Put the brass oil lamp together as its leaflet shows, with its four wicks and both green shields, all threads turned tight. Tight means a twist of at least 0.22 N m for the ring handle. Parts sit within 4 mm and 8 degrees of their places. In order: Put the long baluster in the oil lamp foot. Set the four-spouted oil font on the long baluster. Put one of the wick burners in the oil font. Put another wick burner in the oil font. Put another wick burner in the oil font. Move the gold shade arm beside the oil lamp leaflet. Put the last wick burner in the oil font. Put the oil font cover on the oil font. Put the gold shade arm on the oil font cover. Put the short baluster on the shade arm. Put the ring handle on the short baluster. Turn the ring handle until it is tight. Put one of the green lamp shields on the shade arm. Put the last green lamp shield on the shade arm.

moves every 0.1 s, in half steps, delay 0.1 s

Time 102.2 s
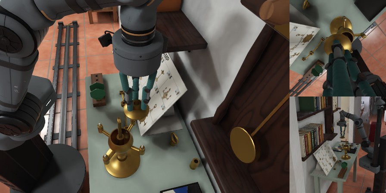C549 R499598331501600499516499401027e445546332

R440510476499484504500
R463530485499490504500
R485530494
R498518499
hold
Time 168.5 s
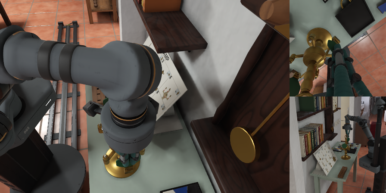C549 R496619300499600499528500404006e440553311

R500512500
R500512500
R499508502
hold
hold
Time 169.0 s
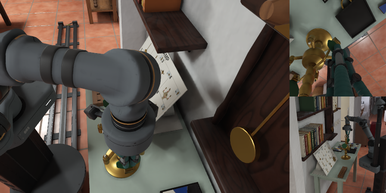C549 R496622300499600499528500404006e439553310

R500502500502500501518
hold
hold
hold
hold
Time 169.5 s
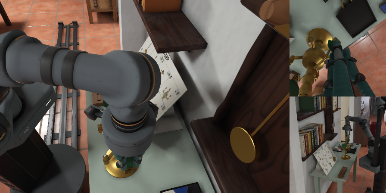C549 R496622300499600500528501404025e439553310

hold
R501490498
R499474498
R492456493
R481438486
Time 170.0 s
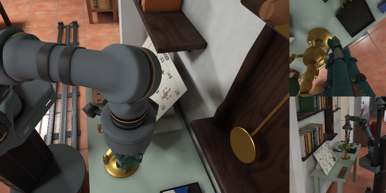C549 R496618300499600500528501404025e439553310

R467428486500498500540
R449426489500498500540
R432434503499500502540
R421446521499500502540
R419458528499500502540
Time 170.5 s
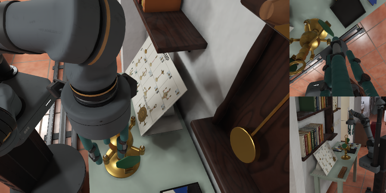C549 R483600298500600500529500404046e432547311

R424466525499500502540
R439474515499500502540
R458482508501500504540
R476490505501500504540
R491498503501500502540
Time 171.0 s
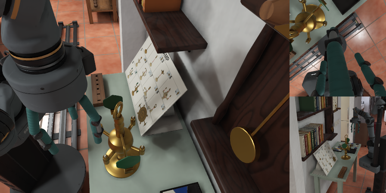C549 R467592303500600500529500404090e415542315

R498502501499500502533
hold
hold
hold
hold
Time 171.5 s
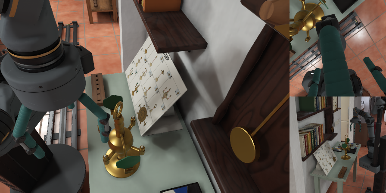C549 R467592303499600499529500404128e415542315

hold
hold
hold
hold
hold
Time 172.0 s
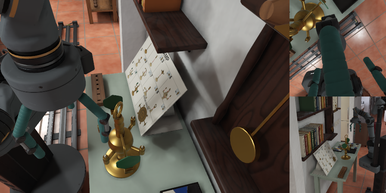C549 R467592303499600499529500404128e415542315

hold
hold
hold
hold
hold
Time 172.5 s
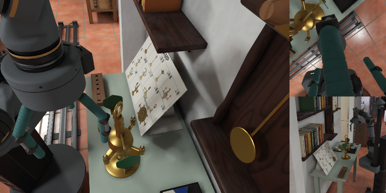C549 R467592303499600499529500404128e415542315

done
